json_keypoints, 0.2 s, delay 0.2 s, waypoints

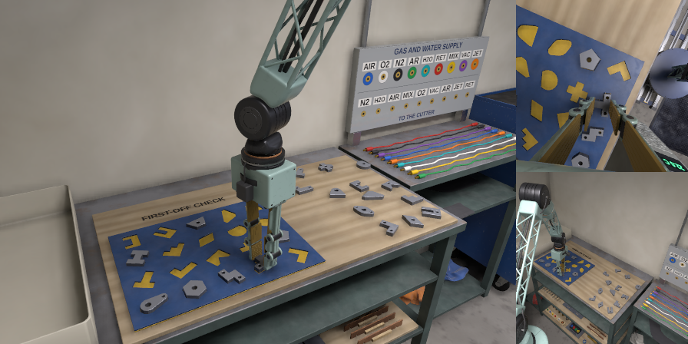R 340 -633 909, 0 0 -100, -21 98 1, 37. Base. Camera 714 -21 1485, -45 -77 -45, -86 51 0
{"arm": {"points": [340.5, -634.0, 1029.1, 345.8, -661.3, 908.9, 334.1, -605.6, 909.2]}, "base": [0.0, 0.0, 0.000]}

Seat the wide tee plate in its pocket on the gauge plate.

{"arm": {"points": [340.4, -633.7, 1025.7, 345.1, -657.6, 905.6, 334.8, -609.5, 905.7]}, "base": [-0.1, 0.0, 0.000]}
